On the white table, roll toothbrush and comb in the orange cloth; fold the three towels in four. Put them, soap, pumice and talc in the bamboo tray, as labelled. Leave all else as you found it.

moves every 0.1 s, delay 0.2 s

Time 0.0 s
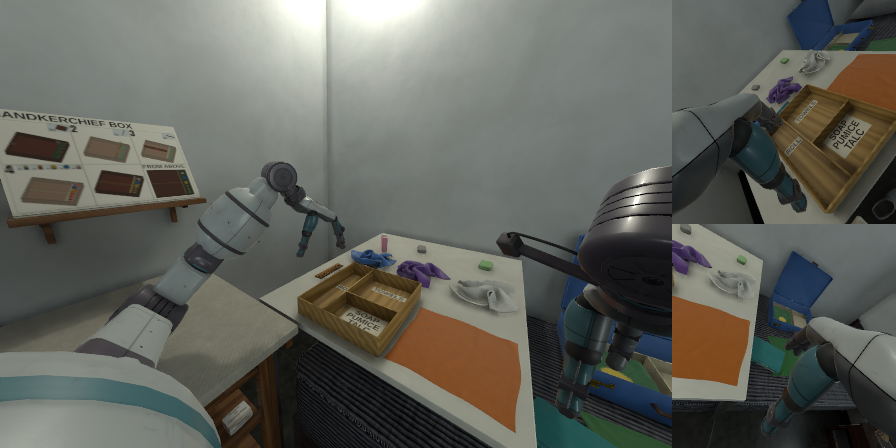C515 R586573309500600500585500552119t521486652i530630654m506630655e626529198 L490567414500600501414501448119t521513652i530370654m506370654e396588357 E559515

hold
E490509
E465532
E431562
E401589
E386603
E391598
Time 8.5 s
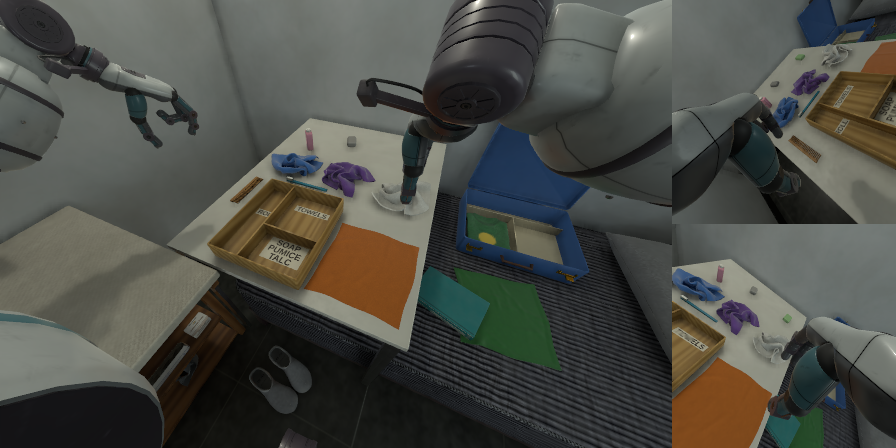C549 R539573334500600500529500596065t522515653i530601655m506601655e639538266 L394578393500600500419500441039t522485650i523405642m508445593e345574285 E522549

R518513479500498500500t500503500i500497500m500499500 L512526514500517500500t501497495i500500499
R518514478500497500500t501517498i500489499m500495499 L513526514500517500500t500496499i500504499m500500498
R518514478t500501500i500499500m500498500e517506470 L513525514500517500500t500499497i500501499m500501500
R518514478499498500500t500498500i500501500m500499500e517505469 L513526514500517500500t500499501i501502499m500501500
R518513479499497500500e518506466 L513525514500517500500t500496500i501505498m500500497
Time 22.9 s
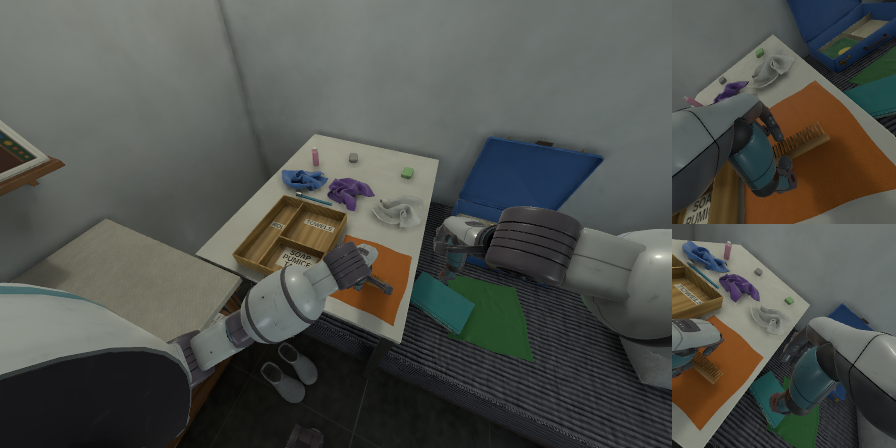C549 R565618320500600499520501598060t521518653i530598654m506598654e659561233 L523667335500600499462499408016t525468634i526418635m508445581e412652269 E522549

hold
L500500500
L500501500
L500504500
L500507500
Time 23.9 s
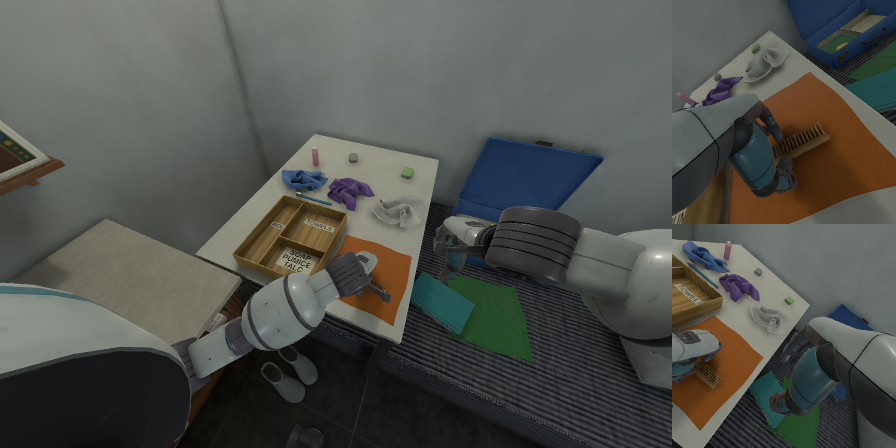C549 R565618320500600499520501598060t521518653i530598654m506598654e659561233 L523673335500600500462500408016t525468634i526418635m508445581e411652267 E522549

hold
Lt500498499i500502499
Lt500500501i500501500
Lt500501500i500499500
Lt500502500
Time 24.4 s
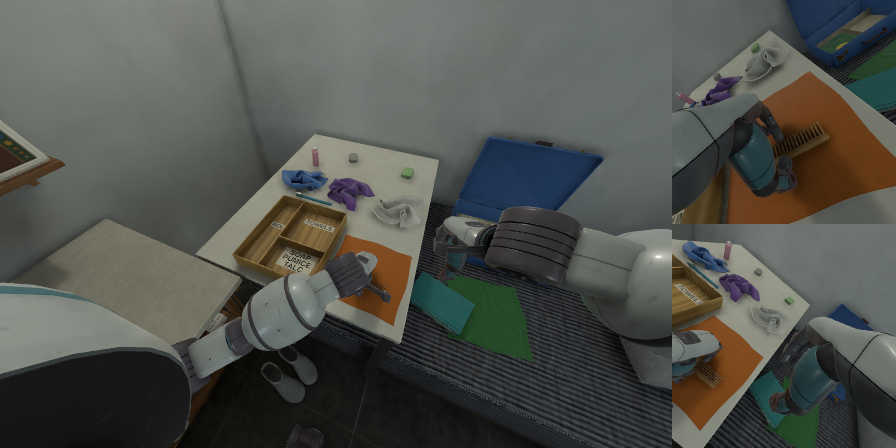C549 R565618320500600499520501598060t521518653i530598654m506598654e659561233 L523673335500600499462499408016t525468634i526418635m508445581e411652267 E522549

Lt500502500i500499500
Lt500502500i500499500
Lt500505500i499495500m500500501
Lt500507500i499492499m500501506
Lt500504500m500500507
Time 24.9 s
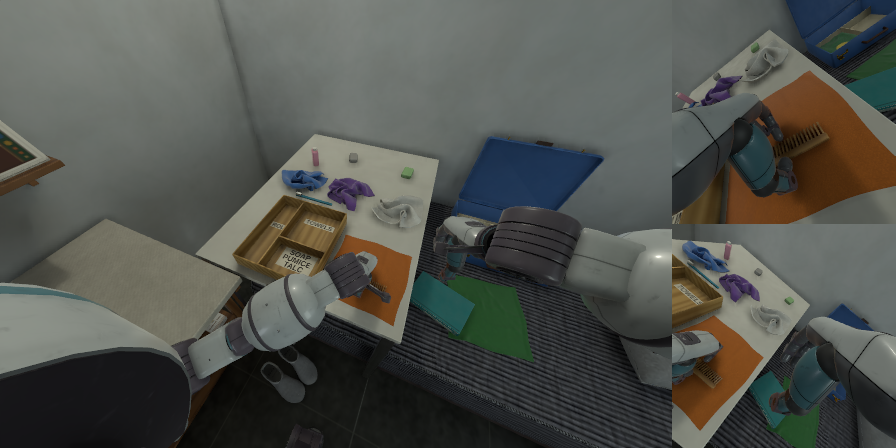C549 R565618320500600499520501598060t521518653i530598654m506598654e659561233 L523673335500600500462499408020t525471634i526416636m508445581e411652266 E522549

Lm500500507
Lm500500506
hold
Lm500500503
hold
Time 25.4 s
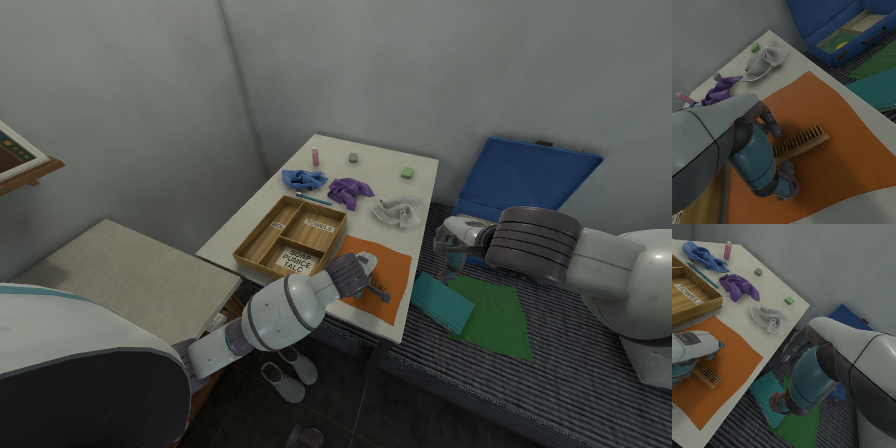C549 R565618320500600499520501598060t521518653i530598654m506598654e659561233 L523673335500600500462500408028t524476634i525408635m508446591e411652267 E522549

hold
L500496500
L500491500
L500488500
L500489500
L500493500e499498505
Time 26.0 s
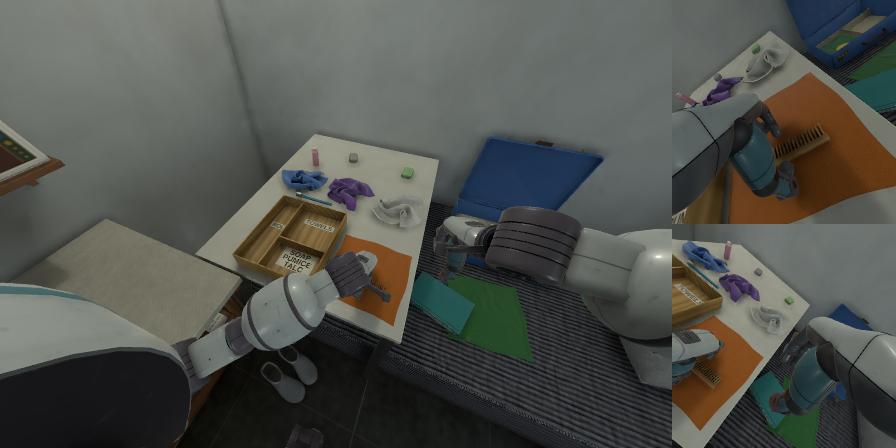C549 R565618320500600499520501598060t521518653i530598654m506598654e659561233 L523671335500600500462500408028t524476634i525408635m508446593e412652267 E522549

L500497500
hold
hold
L497481505t500498500i500501501
L494462510t499494500i500505501
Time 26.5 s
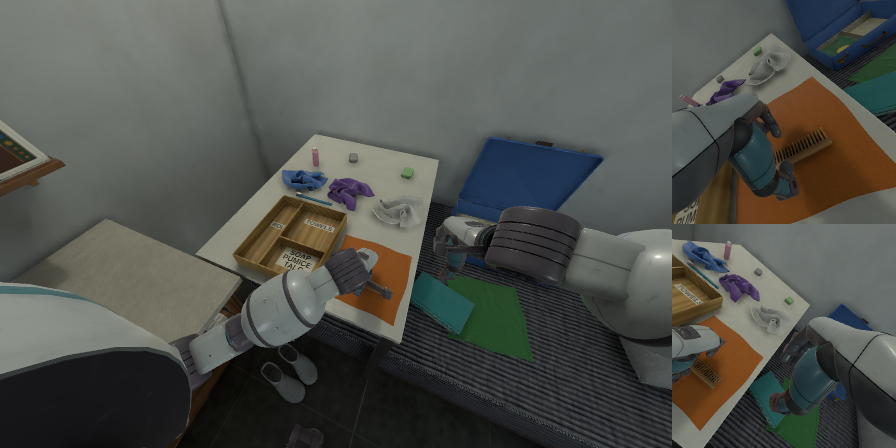C549 R565618320500600499520501598060t521518653i530598654m506598654e659561233 L523668335500600500462500408028t524476634i525408635m508446593e412652269 E522549

L492454515i501508500
L491460518500500500500t500496500i501505500
L488470525t501498500i501505500e499490525
L484481532t500498500i500503500
L481491539i500503500
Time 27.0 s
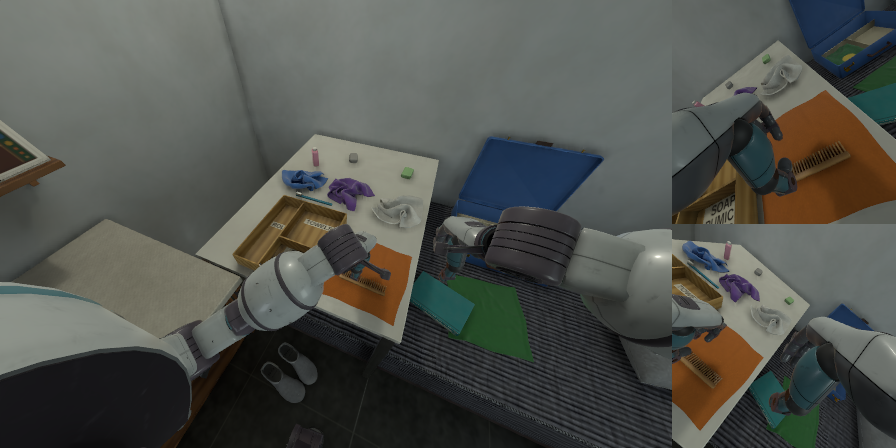C549 R565618320500600499520501598060t521518653i530598654m506598654e659561233 L519650341501600500462500408019t524470634i526415635m508446593e414648280 E522549

L480497542t500497500
L479499544t500500499i500502499
L479499545t501496498i501505498m500500498
L479499545t500498500i500499500m500500501
L479499544t500498500i500501500m500500499
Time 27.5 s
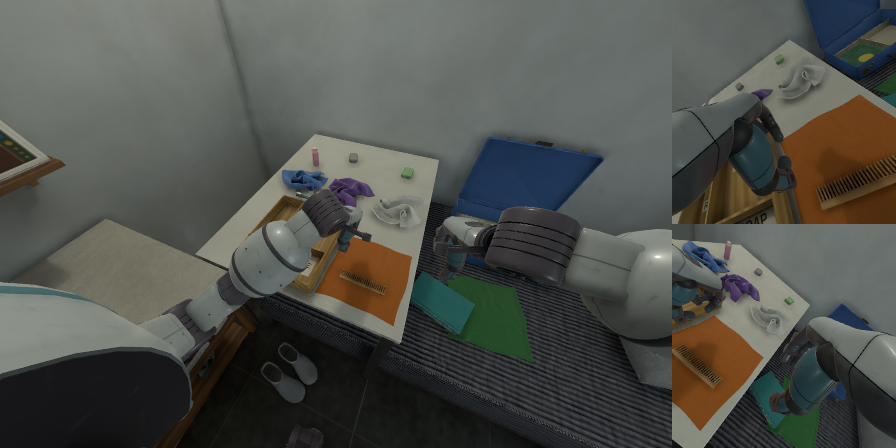C549 R565618320500600499520501598060t521518653i530598654m506598654e659561233 L509647363500600499462499408014t524467633i526419635m508446593e408642289 E522549

L479499544i500498501m500500501
L479498544
L479499544
L479499544
L479499544
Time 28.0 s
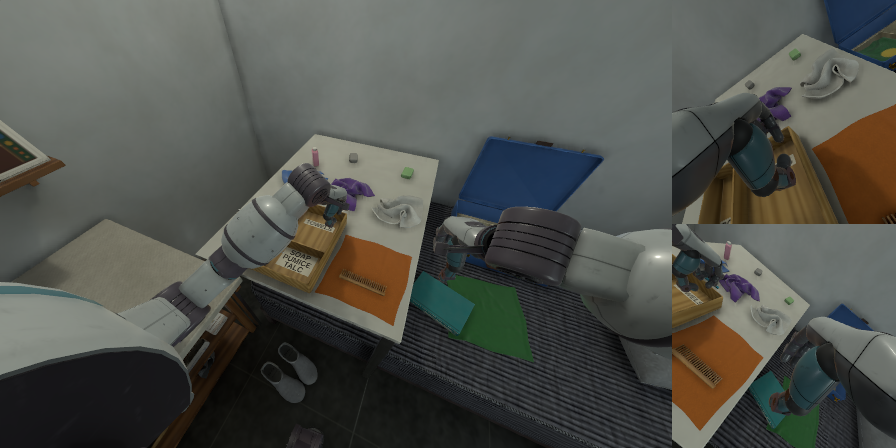C549 R565618320500600499520501598060t521518653i530598654m506598654e659561233 L498646386500600499462499408012t524465633i526419635m508446593e405636297 E522549

L479499544
L479499544
L479499543
L479498544
L480499544
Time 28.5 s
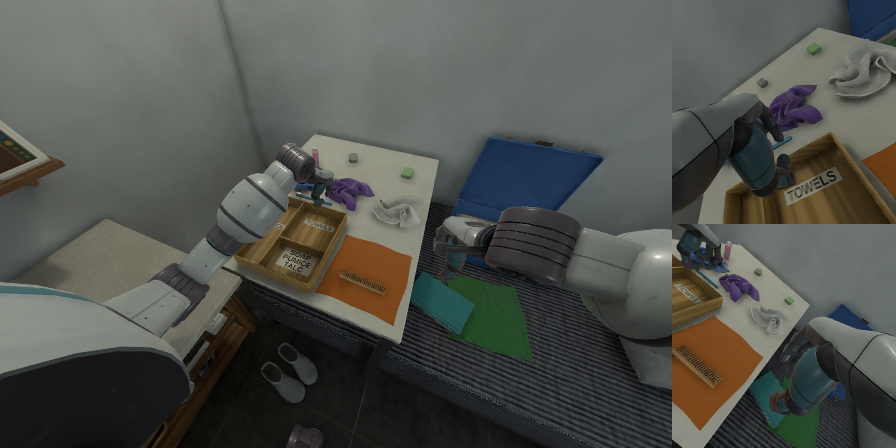C549 R565618320500600499520501598060t521518653i530598654m506598654e659561233 L488646407500600499461499408012t524465633i526419635m508446593e405630304 E522549

L480503542
L482508538
L485521529
L490532519
L495536508
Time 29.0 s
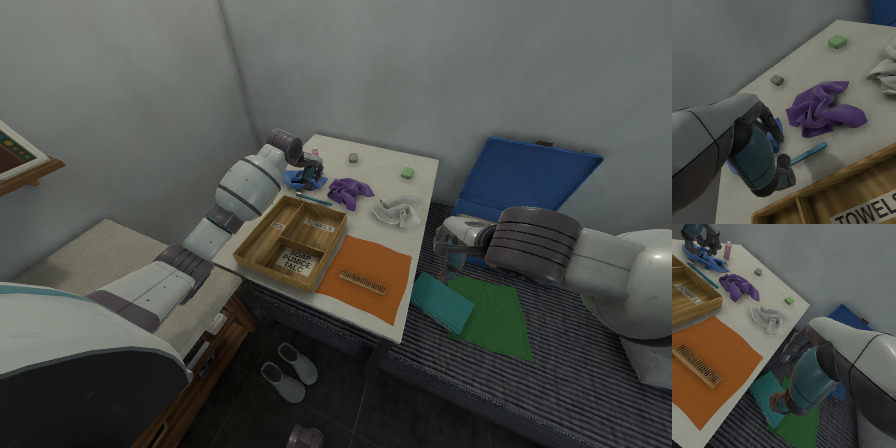C549 R565618320500600499520501598060t521518653i530598654m506598654e659561233 L477647430500600499462499408012t524465633i526419635m508446593e407623314 E522549

L499532502
L501531499
L501528499
L500518499
hold
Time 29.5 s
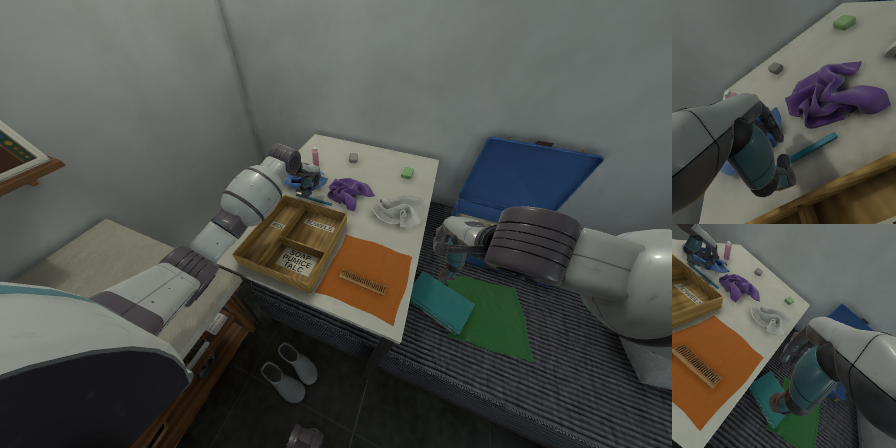C549 R565618320500600499520501598060t521518653i530598654m506598654e659561233 L474663435500600499462500408012t524465633i526419635m508446593e410626313 E522549

hold
hold
L500504500
L500509501
L501511500
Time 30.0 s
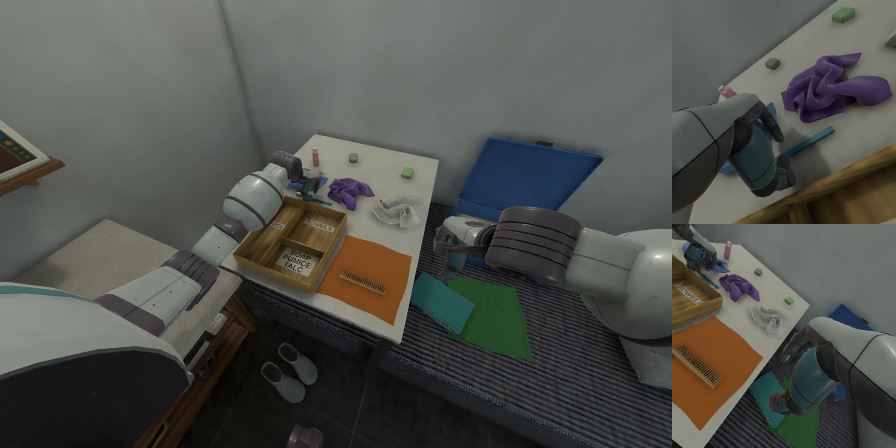C549 R565618320500600499520501598060t521518653i530598654m506598654e659561233 L474667435500600500462500408012t524465633i526419635m508446593e410627311 E522549

L501510500
L500510500
L500510500
hold
L500502500
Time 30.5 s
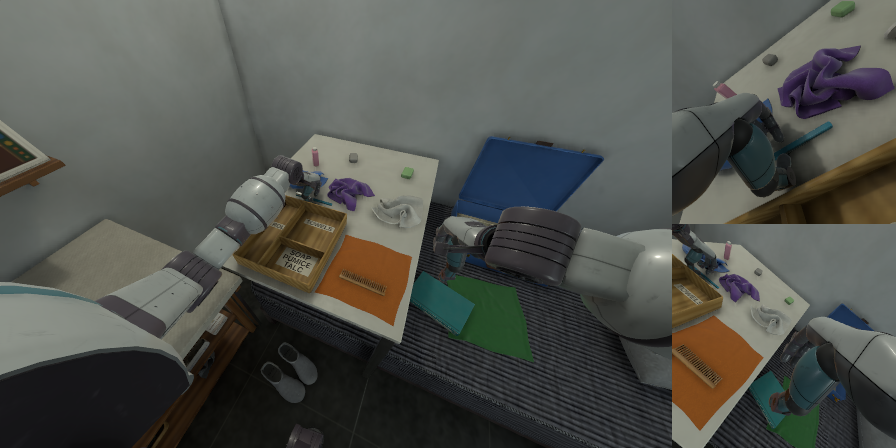C549 R565618320500600499520501598060t521518653i530598654m506598654e659561233 L474672435500600500462500408012t524465633i526419635m508446593e411628311 E522549

hold
hold
Lt500497500i500503500
Lt500495500i500505500
hold
Li501505500
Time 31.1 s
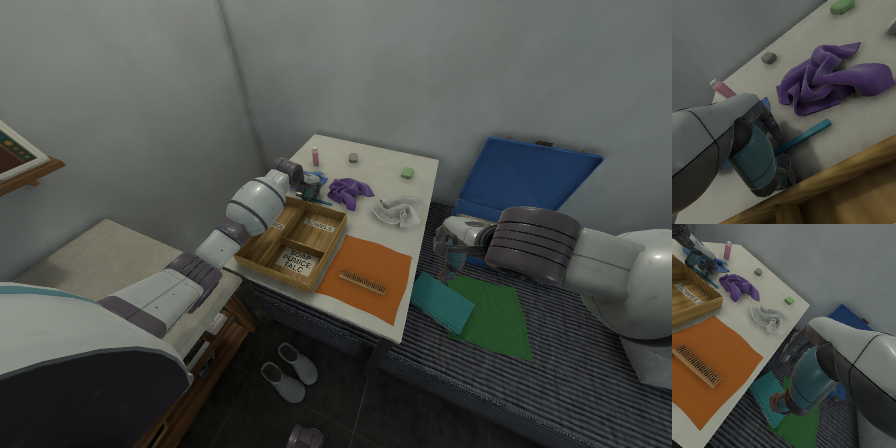C549 R565618320500600499520501598060t521518653i530598654m506598654e659561233 L474674435500600500462500408011t524464633i526419635m508446593e411628310 E522549

Li501505500
Lt500499500i501505500
Lt500498500i500505500
Lt500497500i500505500
Lt499496500i500505500
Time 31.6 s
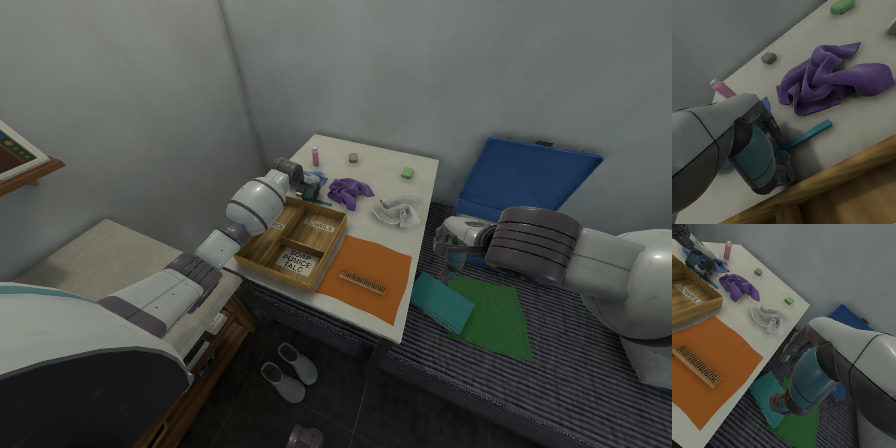C549 R565618320500600499520501598060t521518653i530598654m506598654e659561233 L474674435500600500462500408002t525459633i527428635m508446593e411628310 E522549

Lt500499499i500501499m500500499
Lt500497498i500502497m500500496
Li501503497
Lt501495498i501504498m500500496
Lt501496499m500500496
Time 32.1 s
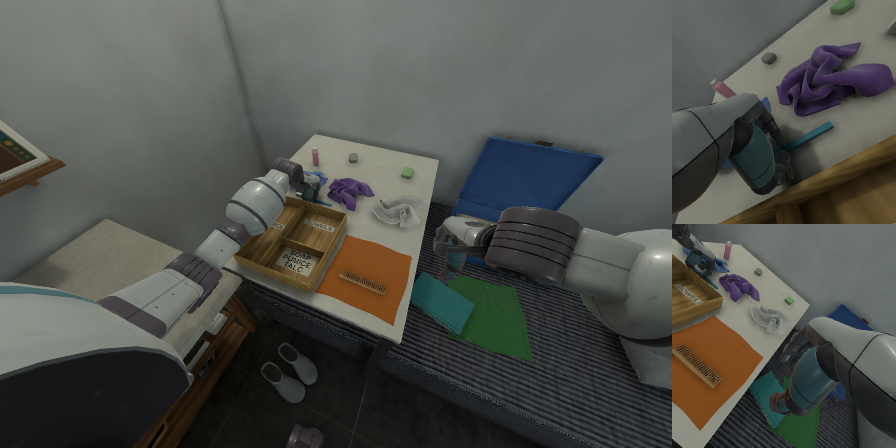C549 R565618320500600499520501598060t521518653i530598654m506598654e659561233 L474674435500600500462500408000t524458633i527430635m509445590e411628310 E522549

Lm500500496
Lm500500496
Lm500500496
L500498500
L500495500m500500496
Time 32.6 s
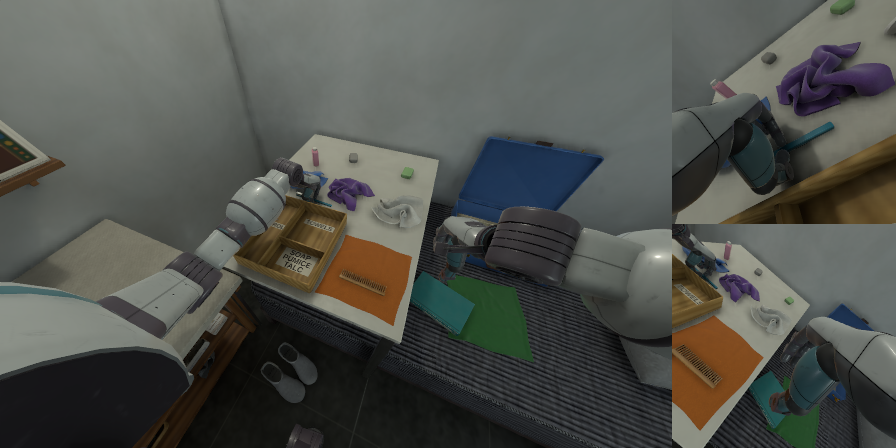C549 R565618320500600499520501598060t521518653i530598654m506598654e659561233 L474674435500600500462500408000t524458633i528430635m509445585e411628310 E522549

L500493501
L500492500
L500492500m500499498
L500492500
L501492500
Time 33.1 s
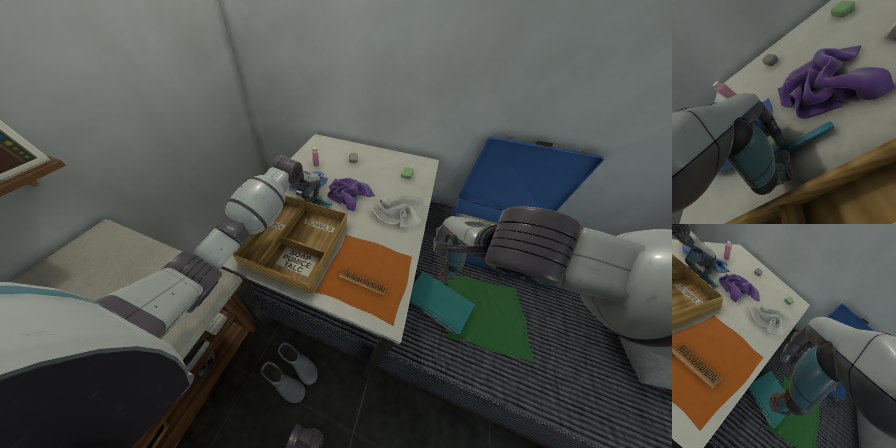C549 R565618320500600499520501598060t521518653i530598654m506598654e659561233 L474671435500600500462500408000t524458633i528430635m509445580e411628311 E522549

L500492500
L500494500
hold
hold
hold
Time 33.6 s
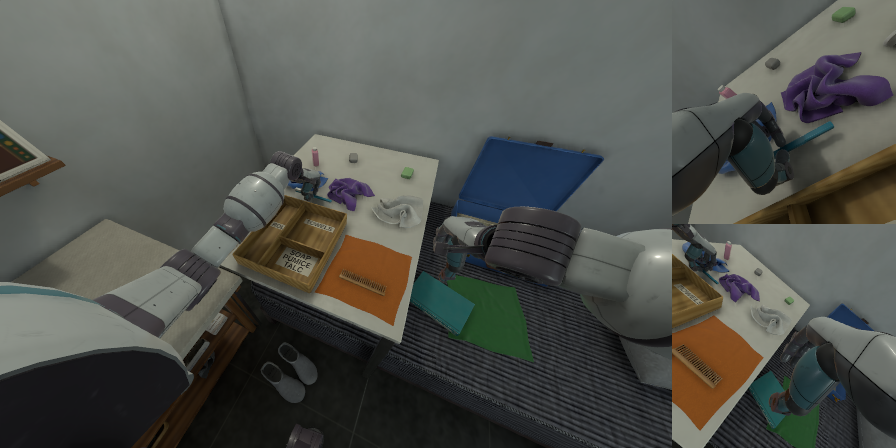C549 R565618320500600499520501598060t521518653i530598654m506598654e659561233 L474667435500600500462500408000t524458633i528430635m509444578e410627311 E522549

L501486500
L501472499
L501464499
L501468496
L504471491
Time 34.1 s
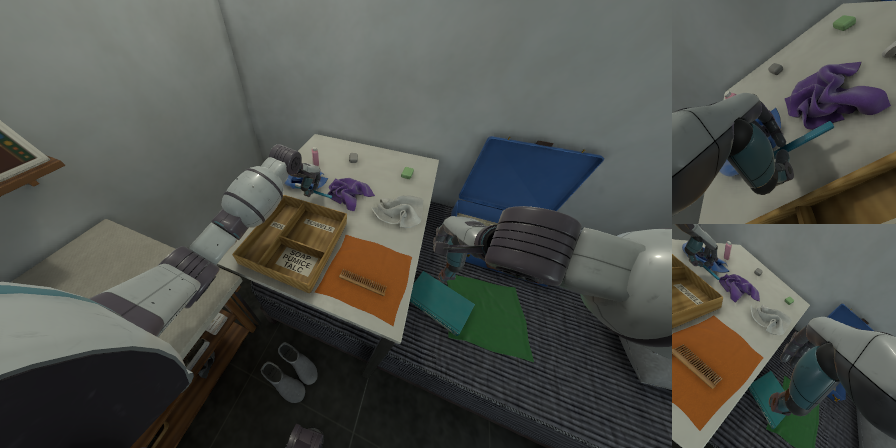C549 R565618320500600499520501598060t521518653i530598654m506598654e659561233 L475658435500600500462500408000t524458633i528430635m509444578e409625313 E522549

L508477485e493497500
L513486475
L516492467
L518497460499501500500
L520498458
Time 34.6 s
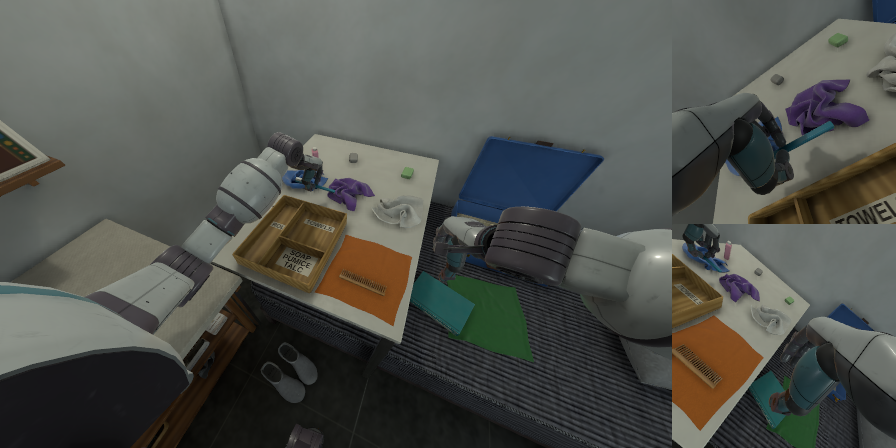C549 R565618320500600499520501598060t521518653i530598654m506598654e659561233 L480648424500600501462501408000t524458633i528430635m509444578e406625311 E522549

L520500457
L521501456
L521501456
L521500456499501500500
L521500456
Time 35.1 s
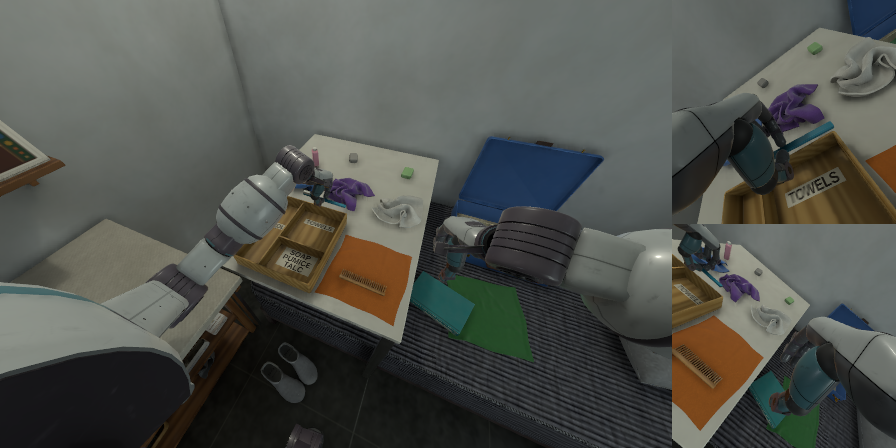C549 R565618320500600499520501598060t521518653i530598654m506598654e659561233 L490647401500600501461501408000t524458633i528430635m509444578e403632301 E522549

L521500456
L521501457
L521501457499501500500
L521500456
L520500456
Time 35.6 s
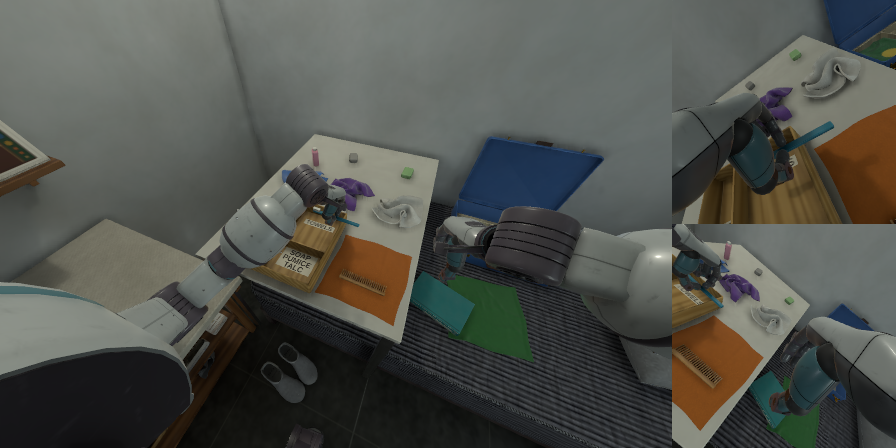C549 R565618320500600499520501598060t521518653i530598654m506598654e659561233 L500647381500600500460500408000t524458633i528430635m509444578e404637294 E522549

L521500457
L521500457
L521500457500501501500
L520500457
L520501457499501500500
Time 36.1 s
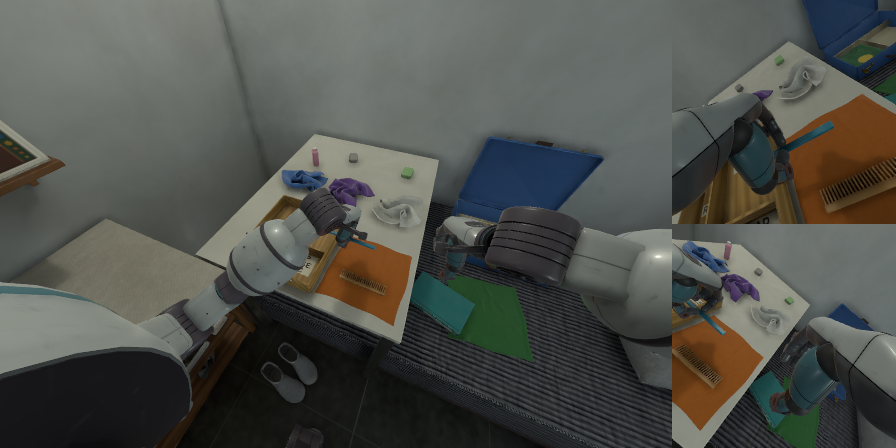C549 R565618320500600499520501598060t521518653i530598654m506598654e659561233 L511647358501600500460501408000t524458633i528430635m509444578e408643286 E522549

L520504459
L518516468e507509485
L513529479
L507531490
L503528496
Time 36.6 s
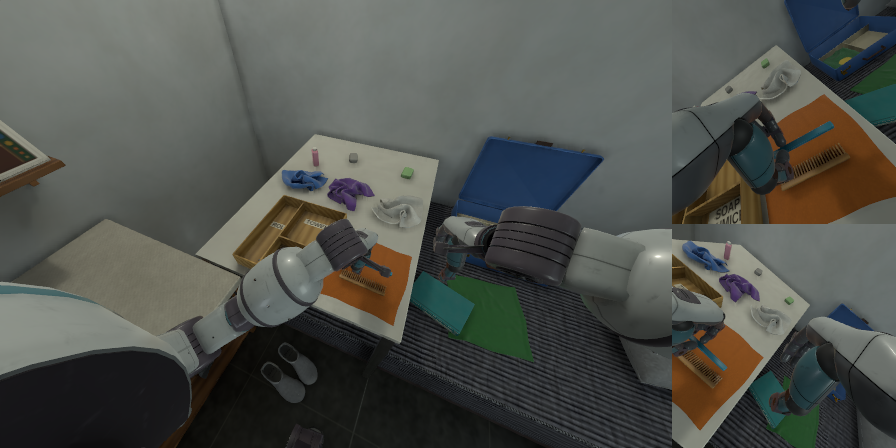C549 R565618320500600499520501598060t521518653i530598654m506598654e659561233 L522653337500600500459500409000t524458633i528430635m509444578e414650276 E522549

L501524499
L500524499
L500523500
L500521500
L500513500
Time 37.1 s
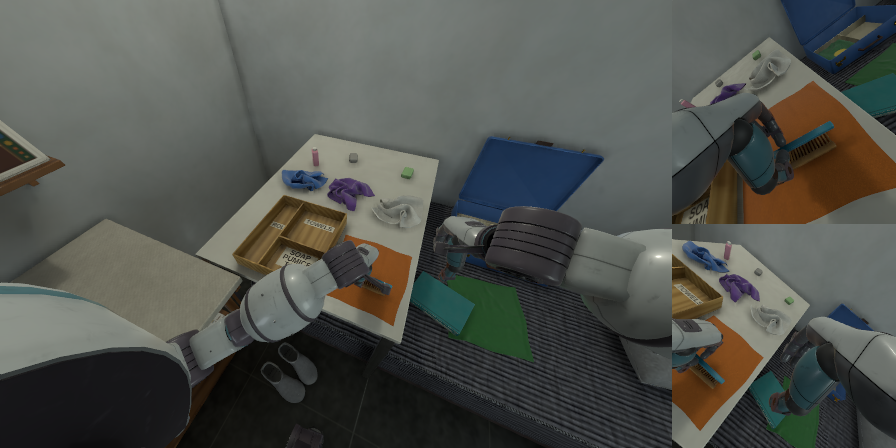C549 R565618320500600499520501598060t521518653i530598654m506598654e659561233 L523666336500600499459499409000t524458633i528430635m509444578e412651271 E522549

L500505500
hold
hold
L500502499
L499503498
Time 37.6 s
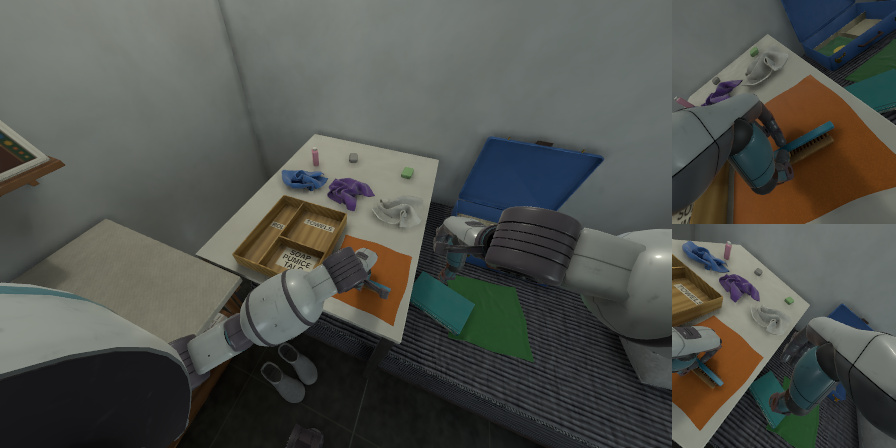C549 R565618320500600499520501598060t521518653i530598654m506598654e659561233 L523670336500600500459500409000t524458633i528430635m509444578e411651268 E522549

hold
hold
hold
L500501500t500498499i500502499
Lt501500500i500501500
Lt500501500i500499500
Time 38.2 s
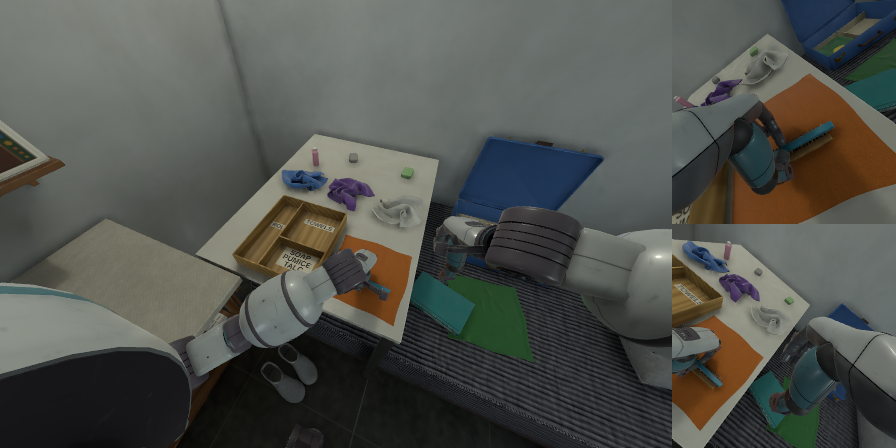C549 R565618320500600499520501598060t521518653i530598654m506598654e659561233 L522671336500600500459500409000t524458633i527430635m509444578e410651268 E522549

Lt500501500
Lt500501500i500498500
Lt500502500
Lt500505500i500495500m500500501
Lt500507500i499491500m500501506
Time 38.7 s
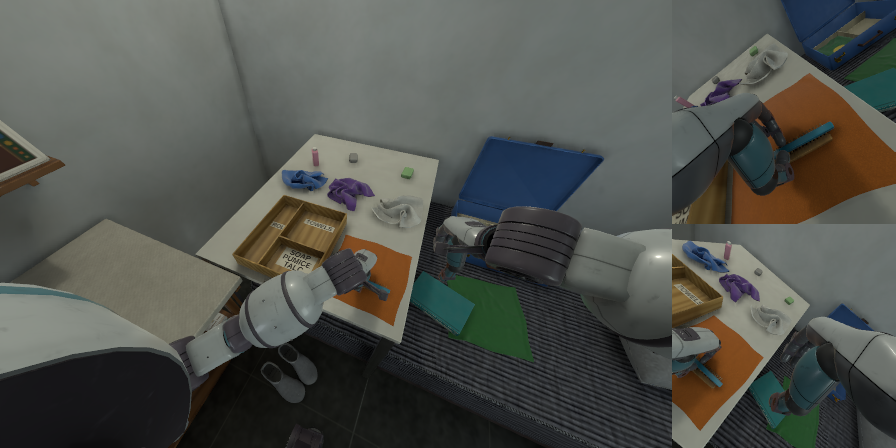C549 R565618320500600499520501598060t521518653i530598654m506598654e659561233 L522671336500600500459500409002t525459633i527428635m509444578e410651268 E522549

Lt500504500m500502509
Lm500502509
Lm500500507
Lm500499505
Lm500499504
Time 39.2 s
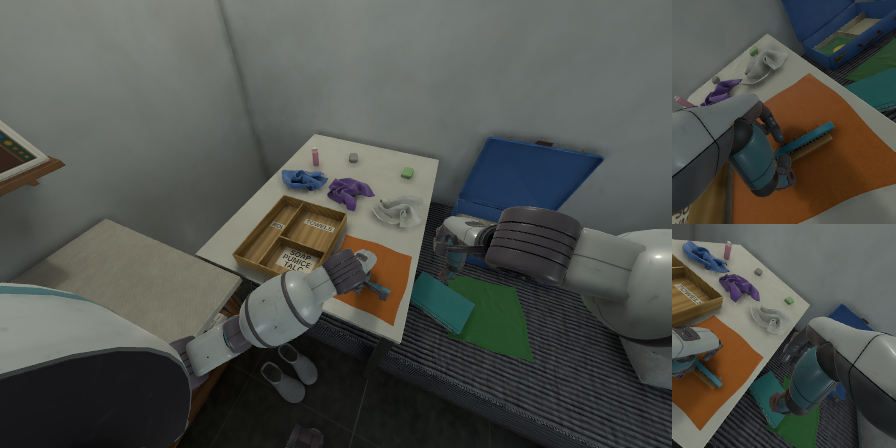C549 R565618320500600499520501598060t521518653i530598654m506598654e659561233 L522671336500600500459500409011t524465633i526419635m509447589e410651268 E522549

hold
hold
L500494500
L500488500
L498485500500501500500e498496508
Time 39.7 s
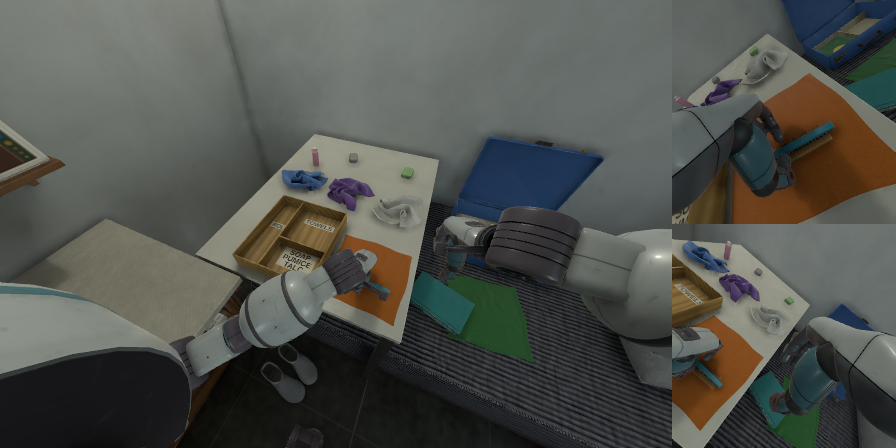C549 R565618320500600499520501598060t521518653i530598654m506598654e659561233 L522671335500600500459500409012t524465633i526419635m509446593e410651268 E522549

L494484500500502500500
L485482500501504500500
L476481500501506500500
L470479500501508499500
L469479499501509499500
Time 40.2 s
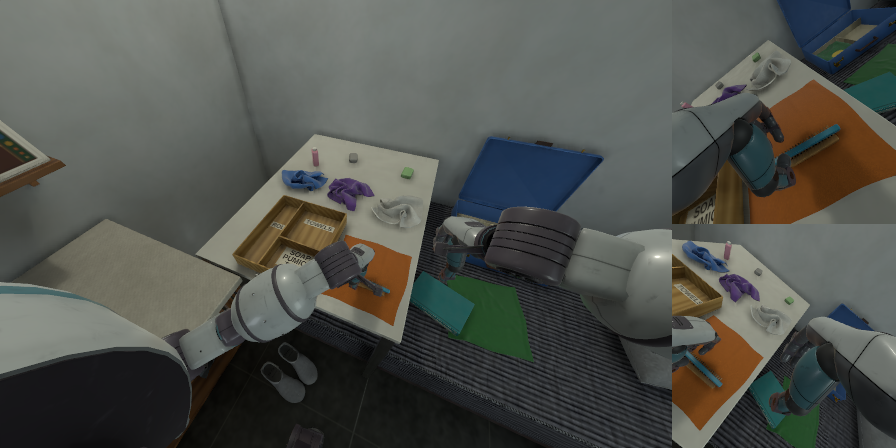C549 R565619320500600499520501598060t521518653i530598654m506598654e659561233 L517662335500600501454501411012t524465633i526419635m509446593e404648271 E522549

L480487499
L493495500500502500500
hold
hold
hold
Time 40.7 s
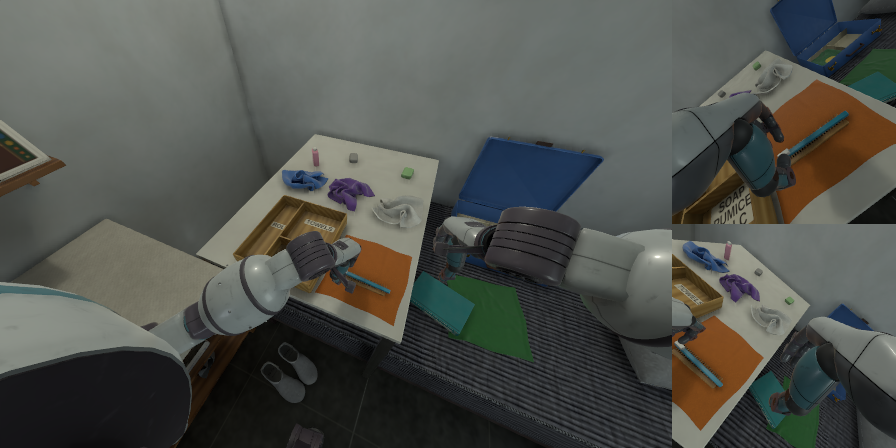C549 R565619320500600499520501598060t521518653i530598654m506598654e659561233 L508656335501600502446503416012t524465633i526419635m509446593e393642272 E522549

hold
L499500500
L499501500
hold
hold
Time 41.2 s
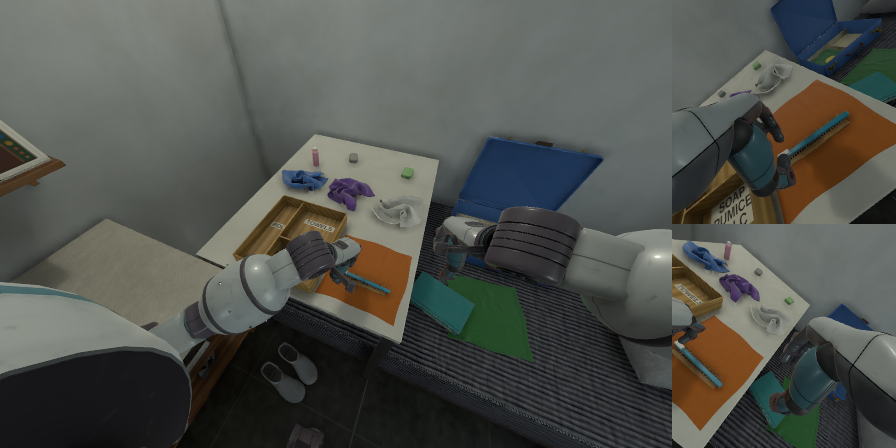C549 R565619320500600499520501598060t521518653i530598654m506598654e659561233 L508656335501600502446503416012t524465633i526419635m509446593e393642272 E522549

hold
Lt500501502i499498502m500500501
Lt500508511i498489512m499499514
Lt500524519i500471519m498485539
Lt499538518i502460515m497450556
Lt500539508i505466505m498435546
Lt498525500i504484500m499447521
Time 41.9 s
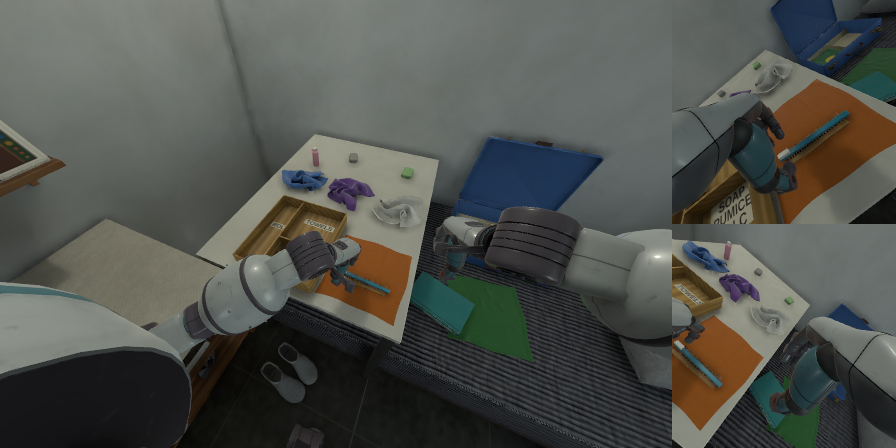C549 R565619320500600499520501598060t521518653i530598654m506598654e659561233 L508656335501600502446503416057t524488652i525389655m507431634e393642272 E522549

Lt498512497i503493498m500472502
Lm500485499
hold
hold
hold
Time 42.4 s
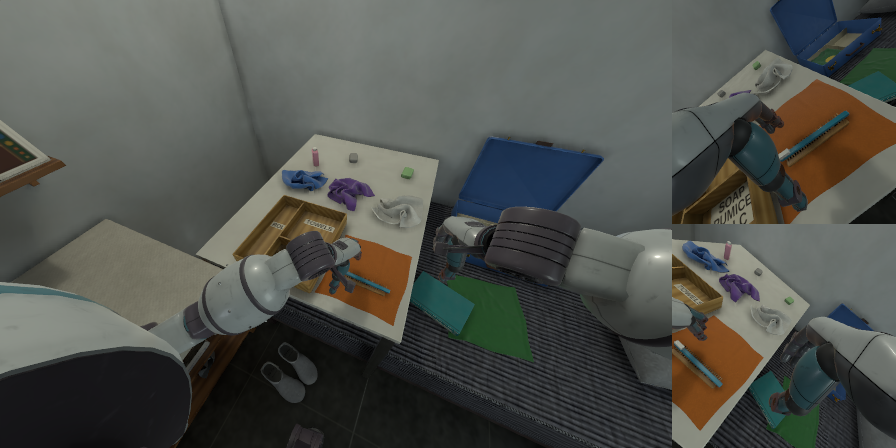C549 R565619320500600499520501598060t521518653i530598654m506598654e659561233 L508656335501600502446503416119t522514652i530375655m505371654e393642272 E522549

hold
R490514496t500504500i500497500m500497500 L495500499t499490502i500501500m500503500
R481529493501500500500t500507500i500493500m500493500 L490501497500501500500t499487502i500504500m500507500
R476537491t500510500i500490500m500490500 L488502496t499485501i500506499m500510500
R476535492502499500500t500506500i500494500m500494500e490525513 L488501496500501499500t500487500i500504498m500511500
R476535491t500508499i500495499m500498499e489525513 L488501496t500489500m500511500
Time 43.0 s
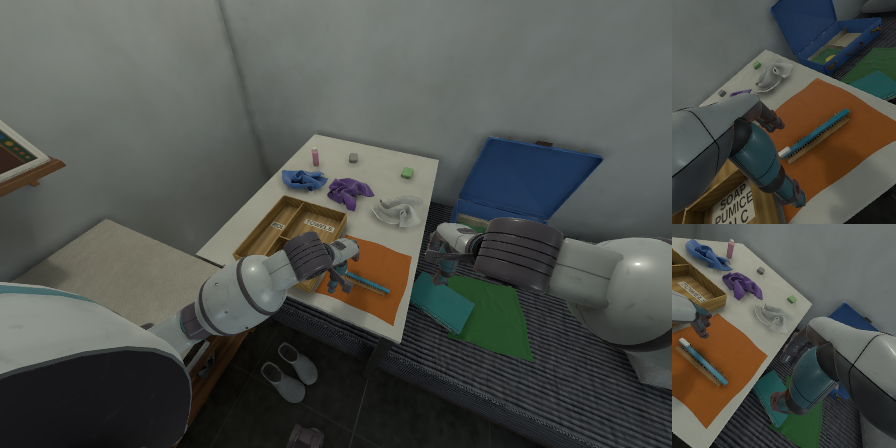C549 R560626318500600500520500598051t522522653i530593655m506594654e656568236 L505657335501600502446502416105t521504653i529381657m505375654e389640270 E522549

R477536491t500498500i500499500m500499500e487527513 L488501496500501500500t500490500i500504499m500511500
R478535492501500500500t500501500i500497500m500496500e486527511 L489502497500502500500t500490500i500507500m500511500
R478534492t500502501e486527510 L489503496t500489500i500509500m500511500
R481532493501499500500t500509499i500495499m500498500e487525507 L490505496t500490500i500510500m500511500
R485531494t501522495i500487497m500495498e489522504 L492508496t500491500i500511500m500511500
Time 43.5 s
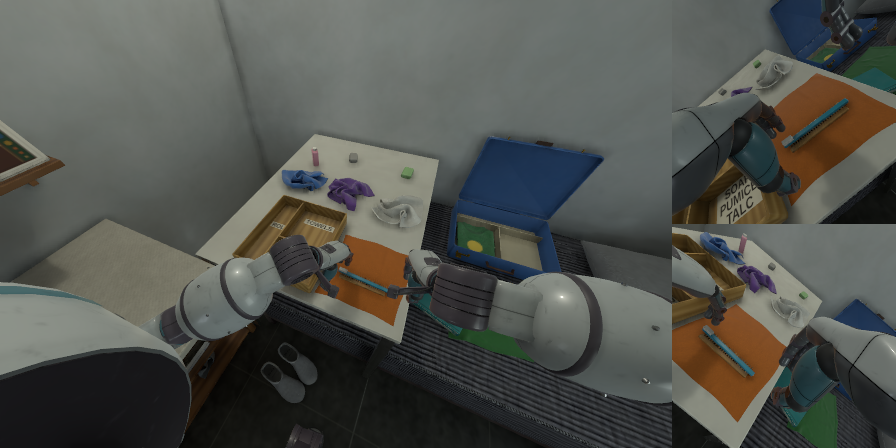C549 R548643314500600502519498598041t522527653i530588654m506588654e651579242 L500657333502600502444503417079t521488653i529388655m506391654e382637268 E522549

R490528496501500500500t499500500i500500501m500499500e491518502 L494510496t500492500i500511500m500511500
R493526497m500500501 L495512495t500492500i500511500m500511500
R494526498t499489503i500507502 L496514495t500492500i500511500m500506500
R494523498 L497513496t500498500i500510500m500505500
R497515499 L498508498t500498500i500505500m500504500
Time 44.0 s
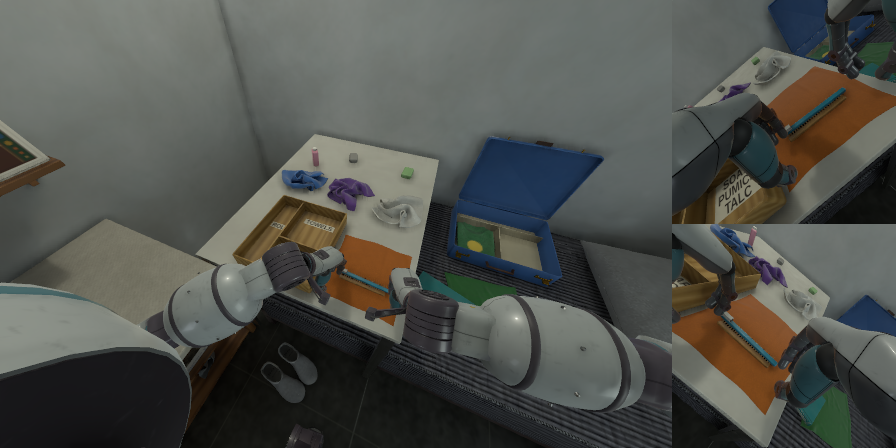C549 R541658311500600503519497598028t521535652i530583655m506584654e645590244 L496661330502600502444503417048t521474653i529404655m506408655e377635263 E522549

R499505500 Lm500501500
Lt501489498i500506499m500504499
Lt500499500i500502500m500501500
Lt501494499i500505499m500503499
Lt500504501i500498501m500500501
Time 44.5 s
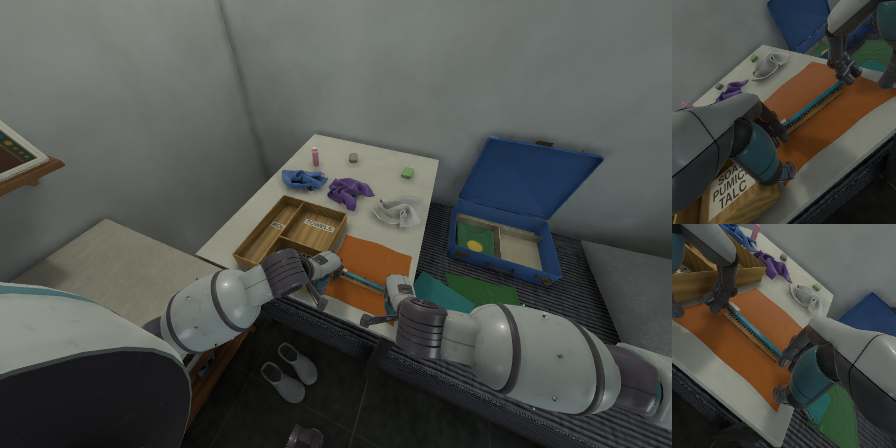C549 R539665310500600503519497598034t521531654i530585655m506585655e643594243 L495665329502600502444503417034t521469653i529414654m506414654e376635261 E522549

hold
hold
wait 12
L501500500
hold
hold
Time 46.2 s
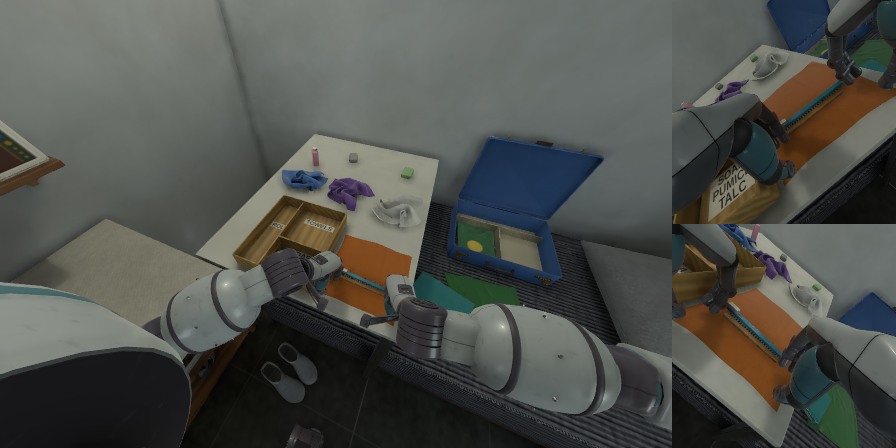C549 R539665310500600503519497598034t521531654i530585655m506585655e643594243 L495665329502600502444503417033t522469653i529415655m506415655e376635261 E522549

hold
R500504500 L500503500
R500508500e499500501 L500507500
R500510500 L500509499
R500508500 L499507500
R500506499 L499505500
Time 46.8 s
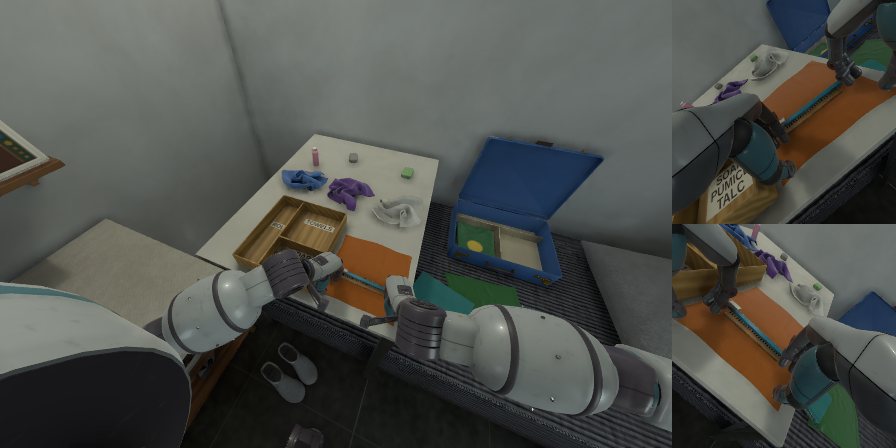C549 R539667311500600503519497598034t521531654i530585655m506585655e643595244 L495667329502600502444503417033t522469653i529415655m506415655e376635260 E522549

hold
hold
hold
R500501500 L500501500
R500502500 L500502500
hold
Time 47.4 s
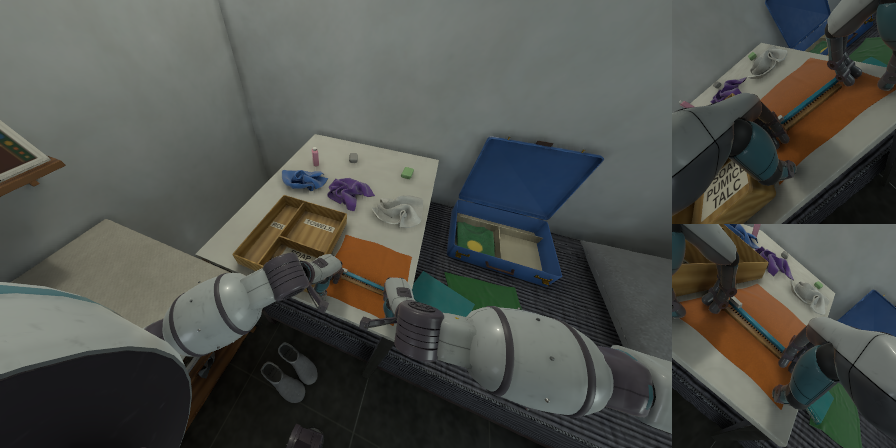C549 R539669310500600503519497598034t521531654i530585655m506585655e643595243 L495668329502600502444503417033t522469653i529415655m506415655e376635259 E522549

hold
hold
R500501501 L500502500t500501500
R500502500 L500503500
R500502500
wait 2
